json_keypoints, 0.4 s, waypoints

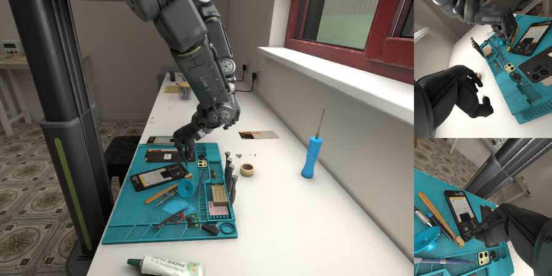R 303 -223 826, 1 8 -100, -83 56 4, 1, tips 12 30 105, 19 40 105, 5 47 106, -8 35 52, -18 33 47. L 434 -70 845, -6 0 -100, -13 99 1, 14, tips 14 -21 91, 14 -59 92, 5 -37 63, -8 -33 55, -18 -33 50. Base. Camera 324 -808 1180, 6 89 -45, 100 -6 2
{"right": {"points": [301.6, -232.2, 945.4, 311.3, -228.9, 825.4, 294.0, -217.2, 826.1], "thumb": [12.5, 29.7, 104.6], "index": [19.0, 39.5, 104.7], "middle": [5.1, 46.8, 106.0], "ring": [-8.3, 34.7, 51.6], "little": [-18.3, 33.3, 46.6]}, "left": {"points": [440.8, -70.1, 965.2, 431.8, -53.2, 845.5, 436.2, -87.3, 845.3], "thumb": [14.0, -20.6, 90.6], "index": [14.2, -58.5, 91.8], "middle": [5.4, -36.7, 62.5], "ring": [-8.0, -33.4, 55.4], "little": [-18.1, -32.8, 49.7]}, "base": [0.0, 0.0, 0.000]}

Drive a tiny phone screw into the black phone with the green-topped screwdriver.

{"right": {"points": [296.5, -229.3, 944.7, 306.0, -230.3, 824.6, 295.9, -213.1, 825.3], "thumb": [12.2, 33.7, 103.6], "index": [18.9, 39.1, 104.7], "middle": [5.6, 44.2, 104.9], "ring": [-8.3, 34.8, 51.6], "little": [-18.1, 33.3, 46.5]}, "left": {"points": [441.1, -70.1, 965.2, 432.0, -53.3, 845.5, 436.3, -87.3, 845.3], "thumb": [14.0, -20.4, 90.6], "index": [13.6, -57.9, 92.0], "middle": [5.4, -36.7, 62.6], "ring": [-8.1, -33.5, 54.9], "little": [-17.8, -32.3, 49.9]}, "base": [0.0, -0.1, 0.000]}
